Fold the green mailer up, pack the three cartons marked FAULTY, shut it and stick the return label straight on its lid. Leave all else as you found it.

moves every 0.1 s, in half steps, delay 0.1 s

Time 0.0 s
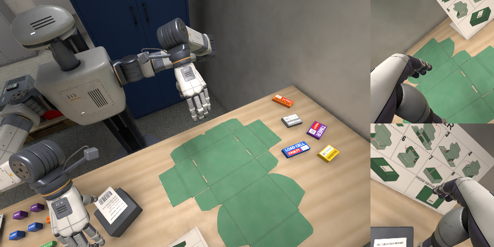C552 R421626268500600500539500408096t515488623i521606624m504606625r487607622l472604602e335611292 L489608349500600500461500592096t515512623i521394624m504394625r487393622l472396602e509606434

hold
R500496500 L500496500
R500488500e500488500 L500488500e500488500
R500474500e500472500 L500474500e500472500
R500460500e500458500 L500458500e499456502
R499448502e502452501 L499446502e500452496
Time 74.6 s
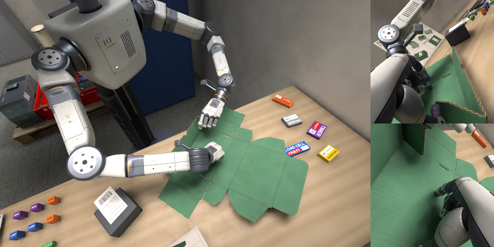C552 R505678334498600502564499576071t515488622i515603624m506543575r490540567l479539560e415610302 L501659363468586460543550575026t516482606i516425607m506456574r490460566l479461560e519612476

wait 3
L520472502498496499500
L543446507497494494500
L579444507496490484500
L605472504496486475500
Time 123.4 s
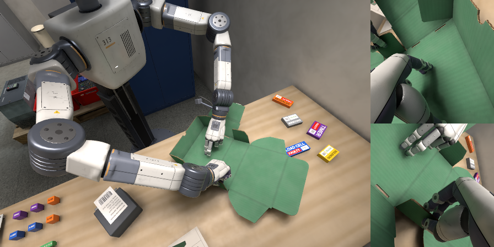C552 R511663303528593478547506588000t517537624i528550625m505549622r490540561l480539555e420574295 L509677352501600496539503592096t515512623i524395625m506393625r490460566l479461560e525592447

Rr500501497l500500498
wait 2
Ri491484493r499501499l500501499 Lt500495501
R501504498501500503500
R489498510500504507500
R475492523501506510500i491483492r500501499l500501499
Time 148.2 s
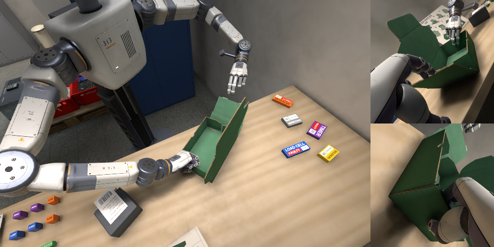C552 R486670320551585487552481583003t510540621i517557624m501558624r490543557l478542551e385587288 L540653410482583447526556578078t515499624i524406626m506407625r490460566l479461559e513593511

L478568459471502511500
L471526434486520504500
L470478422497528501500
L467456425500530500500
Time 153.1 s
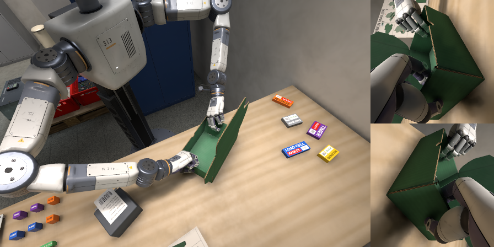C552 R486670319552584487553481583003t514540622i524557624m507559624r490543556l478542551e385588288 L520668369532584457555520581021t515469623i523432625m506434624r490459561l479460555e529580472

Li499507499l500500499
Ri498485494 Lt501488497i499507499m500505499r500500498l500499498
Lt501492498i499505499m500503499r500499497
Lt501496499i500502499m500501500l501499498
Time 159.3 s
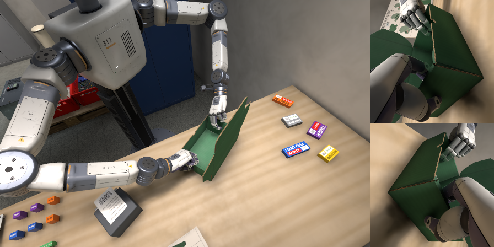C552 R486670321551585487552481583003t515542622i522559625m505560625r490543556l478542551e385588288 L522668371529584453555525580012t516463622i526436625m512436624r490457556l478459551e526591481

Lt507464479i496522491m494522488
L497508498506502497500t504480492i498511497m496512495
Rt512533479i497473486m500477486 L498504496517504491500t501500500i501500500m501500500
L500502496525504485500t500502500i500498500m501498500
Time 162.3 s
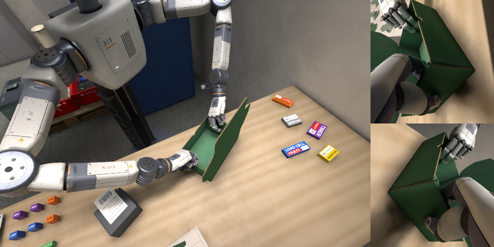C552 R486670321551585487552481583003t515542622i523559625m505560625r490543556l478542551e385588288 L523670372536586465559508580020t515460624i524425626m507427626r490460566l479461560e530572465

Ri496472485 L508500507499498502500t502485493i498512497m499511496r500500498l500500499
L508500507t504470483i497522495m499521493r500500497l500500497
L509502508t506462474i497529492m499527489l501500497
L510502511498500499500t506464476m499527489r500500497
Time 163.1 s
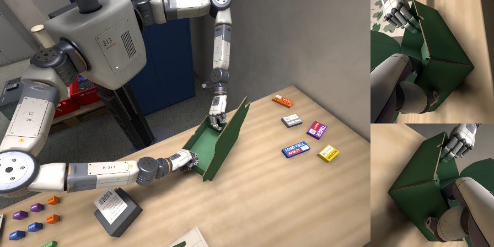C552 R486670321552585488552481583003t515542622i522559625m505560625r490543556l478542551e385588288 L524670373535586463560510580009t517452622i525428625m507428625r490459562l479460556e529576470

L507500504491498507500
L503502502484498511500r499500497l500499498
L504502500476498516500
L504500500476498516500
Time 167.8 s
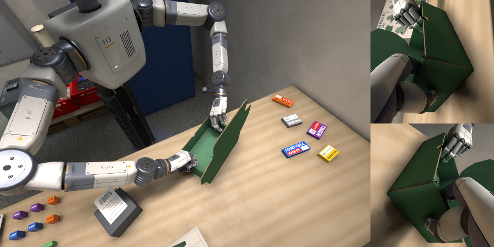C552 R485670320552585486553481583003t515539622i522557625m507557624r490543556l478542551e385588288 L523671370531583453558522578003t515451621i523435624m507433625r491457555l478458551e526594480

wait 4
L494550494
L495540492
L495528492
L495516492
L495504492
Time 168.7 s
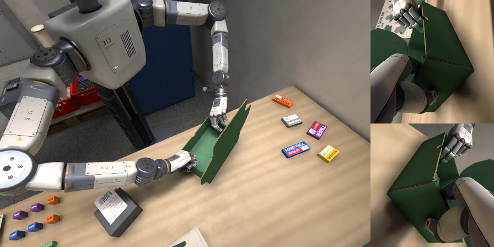C552 R485670320551585486553481583003t515539622i522557625m507558624r490543556l478542551e385588288 L523671370531584455558521579003t514451621i523435624m507433625r491457555l478458551e526592479

L495502492
hold
hold
R500510507502512501500 L497500485502506501500
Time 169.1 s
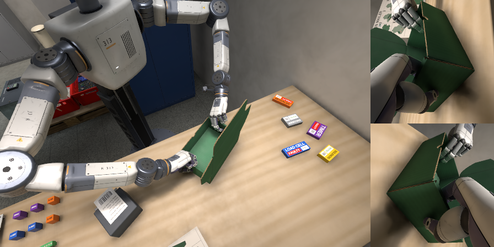C552 R485670320551585487553481583003t515539622i522557625m507558624r490543556l478542551e384587288 L523670370530585456558520579003t515451621i523435624m507433625r490457554l478459551e527589477

R497508510502526501500 L503498479502512501500
R492506514502530501500t513537478 L510498471503520499500
R489506519502528501500 L516500470503524499500
R488506521502524501500 L518502469500526500500
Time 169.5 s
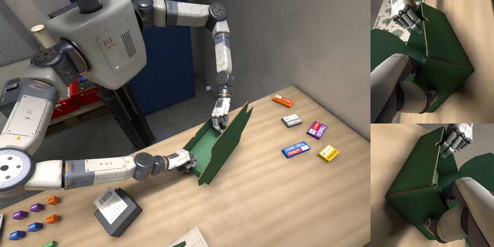C552 R484670320548585479565481574003t515538623i522555624m507557624r490543556l478542551e385585287 L525670368527585455564519574003t515451621i523435624m507433625r490458554l478459551e527593478

R489506523502524501500 L518502469500526500500
R491506523502522501500 L517502468500524500500
R491506523502524501500 L517500468502526501500
R491506523503524499500 L515502467502526501500
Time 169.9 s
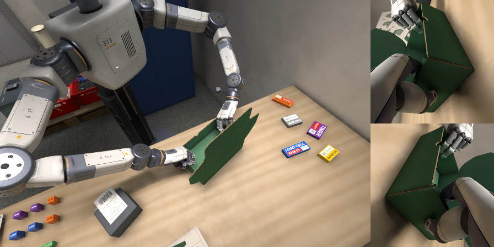C552 R482670323544585471576482563003t515538623i522555624m507557624r490543556l478542551e386583287 L530670363520585451575519563003t515451621i523435624m507433625r490457554l478459551e525600474

R493506524503524499500 L513502466502526501500
R494506522503524499500 L511502465500526500500
R496506523500524500500 L511502465500526500500
R497506524500522500500t514538477i497478488e527516505 L511502465500526500500
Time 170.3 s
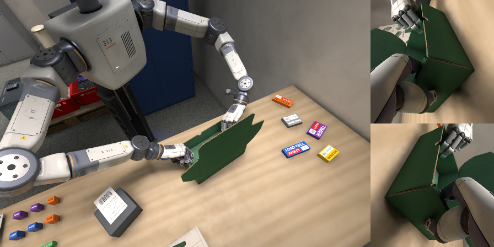C552 R480670325539585465585481549003t515538623i522555624m507557624r490543556l478542551e387584287 L533670358511585448584519550003t515451621i523435624m507433625r490457554l478459551e524603464

R498506522502522501500e527516505 L509502466502524501500
R502506517503514499500e521512503 L504500474502516501500
L496500484
hold
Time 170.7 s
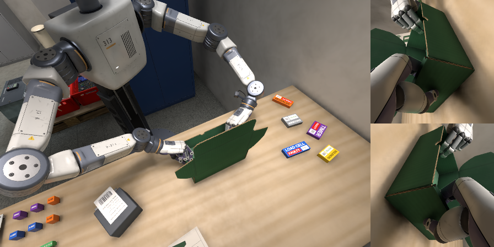C552 R479670328534585460590482539003t515538623i522555624m507557624r490543556l478542551e391587288 L536670353505585447590520540003t515451621i523435624m507433625r490457554l478459551e523605453

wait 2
R502504504t508521491i499489495m498490495 L489500491t503481490i499509497m499511496
R501502503t501500500i500499500m500499500 L489498491500502500500t499500500i500501500m500501500r500500499
R502502501t500498500i500502500m500502500 Lt500502500i500498500m500498500r500500499
R502500501t500497500i500504500m501504500 L490498494t500503500i500495500m500496500r500500499
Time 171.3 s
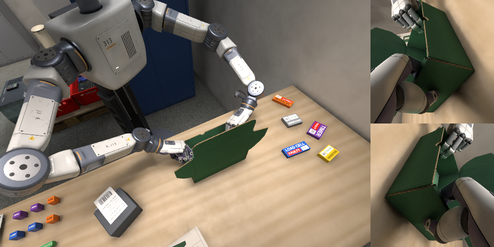C552 R479670328534585461590481539005t514537623i523556624m507557624r490543556l478542551e391587288 L536670353505585447590519539005t514453622i523435624m506433625r490457554l478459551e523604452

R503490499t501490500i500512500m500511500r500499502l500499501 L493486496t501516501i500488501m500489500r500501502l500501501
R503474499t501476500i500524500m500522500r500498506l501498505 L497470498t501534500i500479501m500480500r500502506l501503503
R501454498t502473500i501522501m499521501r500499504l500499503 L500450500t501536499i500485501m500487500l501502505
R500438500501500498500t501484501r500497504l501499505 L502436501499500502500t500520500i500494500m500496500r500501507
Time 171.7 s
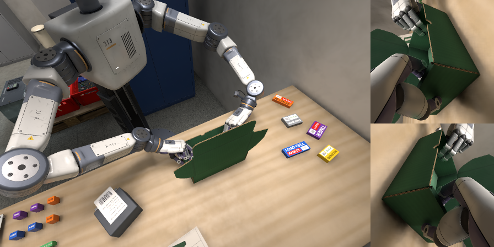C552 R479668328535585461590481539029t515525624i523568625m508569625r490542558l478541553e391586288 L535667352504585447590519539034t515471624i523422625m507421625r491459556l478460552e523603453

R500418500502500497500t500496500r500498504l501499504e475454495 L502418501498500503500t500505501i500502500l500500502
R494408494501500494500r500499505e463452497 L501412510495496509500t500497501l500499503
R466428471t500502500l500499502e415468499 L500434544486476512500r499500502
R435460445501500498500l500500501e369486506 L500470586475454518500t500499500r499500502l500500503
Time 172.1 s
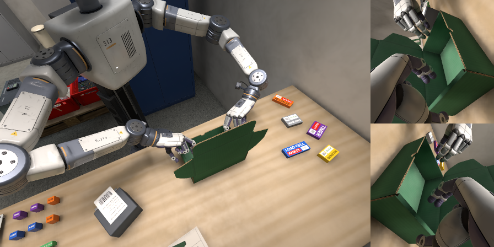C552 R479653328537585462590479539058t515510624i524582625m507583625r490540564l479539558e386577287 L535653352503584446589522539059t515490624i523417625m507417625r491460563l479461556e526596457

R414478426l500500501e339498521 L499490616469440521500r500500502
R410482424e340500536 L497494619466438522500r500500502
R409484418e346500549 L498494617465436524500
R412488420 L499498613466438522500
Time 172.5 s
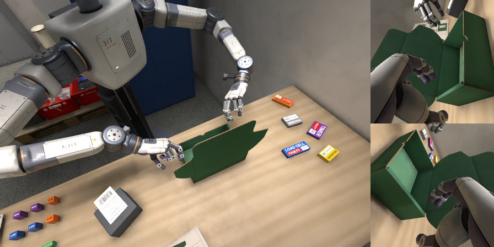C552 R465647316537585462589478539057t515511624i524582625m507583625r490540566l479539559e359576290 L535648370513575435568541561057t515489624i523417625m507417625r490460565l478461559e522600488

R426488433 L500498595473448519500
R439490446 L500500579477456515500
R449490453 L501500566481462512500
R459494460 L502502564481464512500
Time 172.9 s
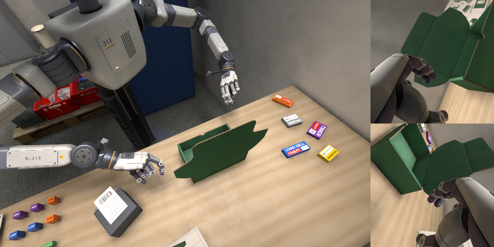C552 R450644303538585462589477539057t515511624i524582625m507583625r490540566l479539559e336576300 L535646389529564429538560570057t515489624i523417625m507417625r490460566l478461559e506608513

R472496472 L500500563481464512500
R485498486 L499498564481464512500
R491500492 L500498567481462512500
R494500494 L499498576477456515500
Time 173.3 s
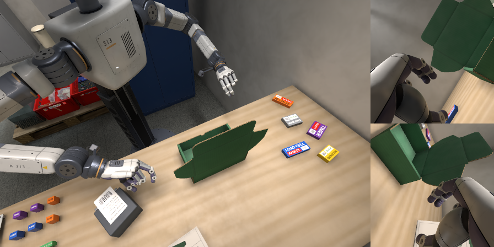C552 R444643297538585462589478539057t515511624i524582625m507583625r490540566l479539559e330575305 L536646401541559430516571569057t515489624i523417625m507417625r490460566l478461559e489617524

L498498590474448517500
L499496604470442519500
L501494609470438519500
L501494609467436520500
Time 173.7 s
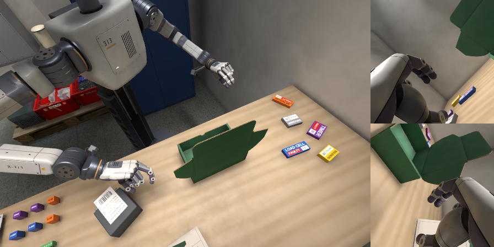C552 R444643297537585462589478539057t515511624i524582625m507583625r490540566l479539559e329574305 L536644417556553436487582557057t515489624i523417625m507417625r490460566l478461559e459630527

L503494606469436521500
L499496576477454515500
L499498537489476507500
hold
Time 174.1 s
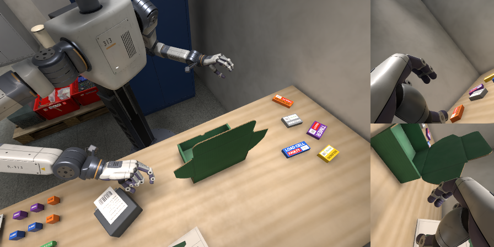C552 R443643297537585462589478539057t515511624i524582625m507583625r490540566l479539559e329574305 L537643438571551451459586530057t515489624i523417625m507417625r490460566l478461559e426640515

L504500498
hold
hold
hold
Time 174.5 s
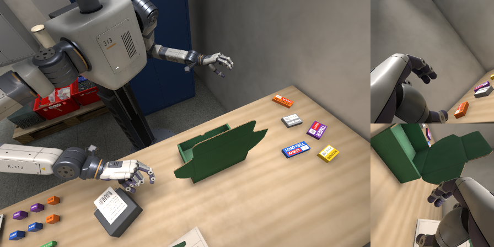C552 R444643297537585462590478539057t515511624i524582625m507583625r490540566l479539559e329574305 L537643439572550453458586528057t515489624i523417625m507417625r490460566l478461559e424641513

R497498501
R497496505 L498498499
hold
hold
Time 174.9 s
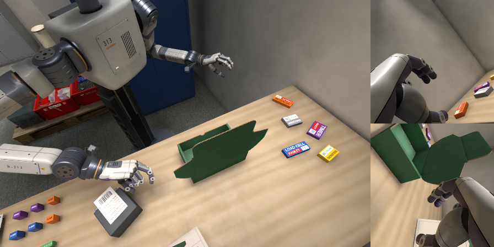C552 R443643297537585462590478539057t515511624i524582625m507583625r490540566l479539559e329574306 L537643438572550452458586528057t515489624i523417625m507417625r490460566l478461559e424641513

R498500499
hold
hold
R499500502 B500501497
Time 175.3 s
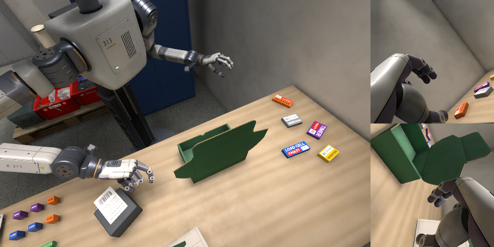C552 R443643297537585462590478539057t515511624i524582625m507583625r490540566l479539559e329574306 L537643438572550452458586528057t515489624i523417625m507417625r490460566l478461559e424641513

B502505487
B506509473
R502500501 B510514459
B512519447
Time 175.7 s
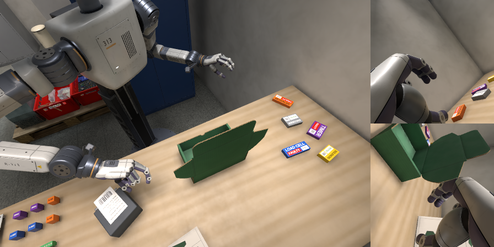C552 R439643297536585461591478535057t515511624i524582625m507583625r490540566l479539559e326574309 L538643434571550450459587529057t515489624i523417625m507417625r490460566l478461559e429641513

B513523436
B513526429
B513529423
B512531421
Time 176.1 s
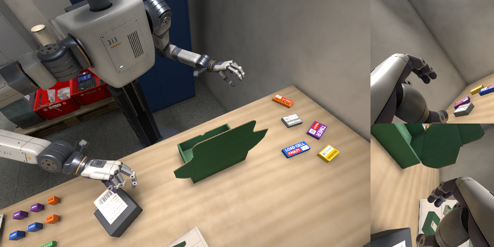C552 R426643296529585455596478519057t515511624i524582625m507583625r490540566l479539559e316574328 L547643415561550439465586536057t515489624i523417625m507417625r490460566l478461559e452641511

B510531421
B508529426
B506527433
B504523442
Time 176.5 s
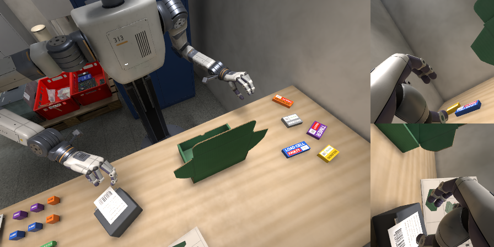C552 R408643301518585450598478498057t515511624i524582625m507583625r490540566l479539559e307574357 L552643390546550427473586543057t515489624i523417625m507417625r490460566l478461559e480641505

B502519453
B501513466
B500507481
hold
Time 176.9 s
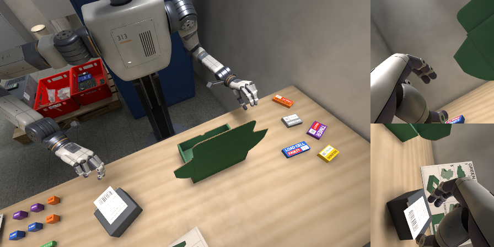C552 R396643308511585448596478484057t515511624i524582625m507583625r490540566l479539559e304574377 L551643376535550421480586546057t515489624i523417625m507417625r490460566l478461559e497641499

hold
hold
hold
hold
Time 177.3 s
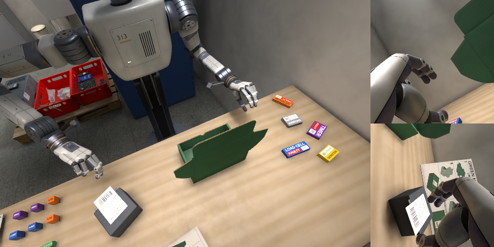C552 R395643308510585448596478483057t515511624i524582625m507583625r490540566l479539559e304574379 L551643374534550421480586546057t515489624i523417625m507417625r490460566l478461559e498641499

hold
hold
hold
L536502470521502508500t500503500i501497500m500496500
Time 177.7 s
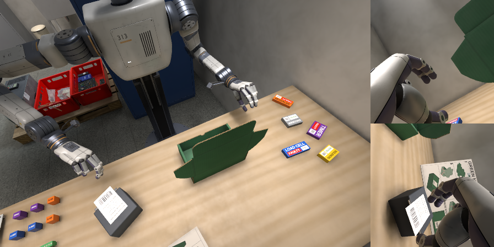C552 R395643309510585448596478483057t515511624i524582625m507583625r490540566l479539559e304574379 L551643374534550421480586546057t515489624i523417625m507417625r490460566l478461559e498641499

L574504441539504516500
L601502423553506520500t500503500m500497500
L604506422555504521500i500499500
L598504423556504519500
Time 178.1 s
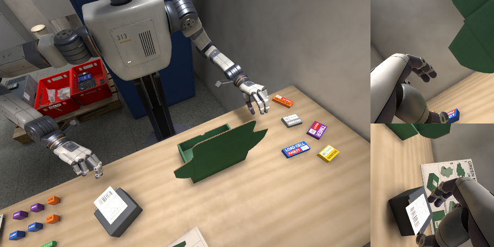C552 R395643309510585448596478483057t515511624i524582625m507583625r490540566l479539559e304574379 L561644366527568432475573563063t515492624i524414625m507414625r490460566l478461559e521638493

L595502426554504518500
L592502434550504518500e633402393
L593504436548502517500e582448381
L589506436545502517500e539498363
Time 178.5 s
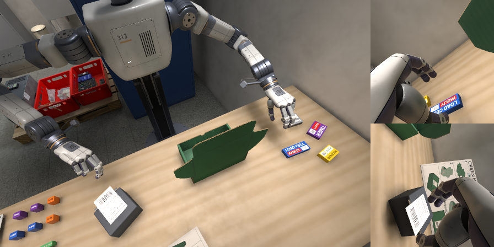C552 R395643309510585448596478483057t515511624i524582625m507583625r490540566l479539559e304574379 L580646353516590460470543585064t515493624i524414625m507414625r490460566l478461559e556618475

L585504434545504517500e514518339
L575502435542506515500e501516333
L545500455528504512500e497504382
Le498500448
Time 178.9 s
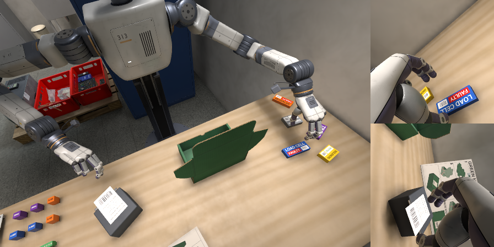C552 R395643309510585448596478483057t515511624i524582625m507583625r490540566l479539559e304574379 L596648342504599488469512594064t515493624i524414625m507414625r490460566l478461559e560619447

hold
L501496503499500497500
L500498500
hold
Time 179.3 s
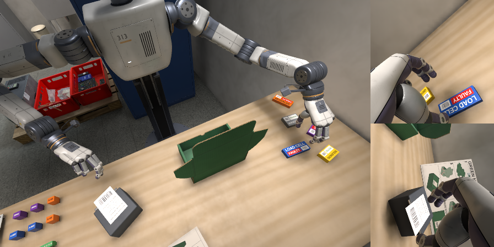C552 R395643309510585448596478483057t515511624i524582625m507583625r490540566l479539559e304574379 L598647340502600494469507595064t515493624i524414625m507414625r490460566l478461559e560619440

L502528497
L506566497
L506598497
L508604495
